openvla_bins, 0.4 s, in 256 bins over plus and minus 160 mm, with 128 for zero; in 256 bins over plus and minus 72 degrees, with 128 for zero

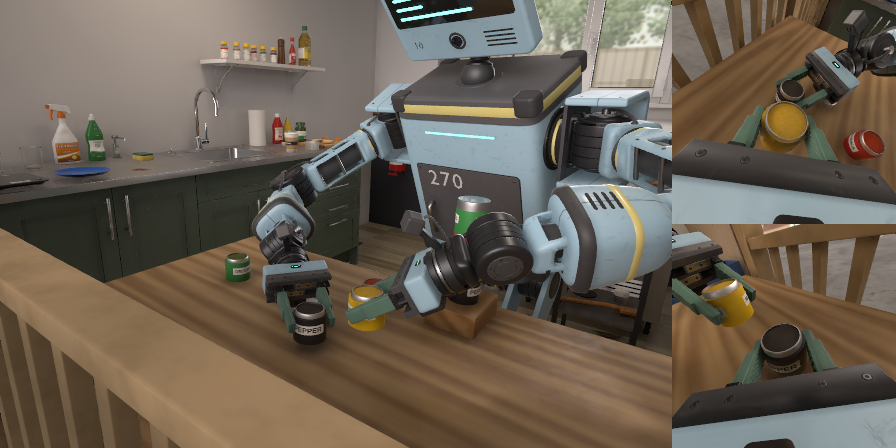R -40 152 682, 30 54 -79, -95 6 -32, 52. L 37 118 636, -81 42 41, 31 -28 91, 53. Base. Camera 1236, 2 -96 -28

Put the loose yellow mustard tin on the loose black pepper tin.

144 151 98 127 124 126 96 135 136 102 128 126 128 95 128 128 128
